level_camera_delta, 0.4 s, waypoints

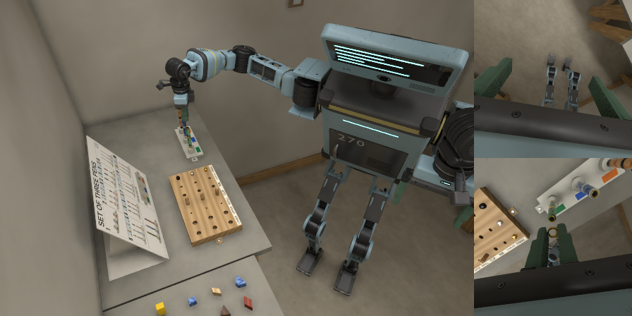R -224 786 1090, 0 100 0, -1 0 100, 15. L 395 576 444, 0 100 0, -85 0 53, 110. Base. Camera 988, -1 68 73, 100 2 0

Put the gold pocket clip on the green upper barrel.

R498510498500500500497 L500500500 B500500500
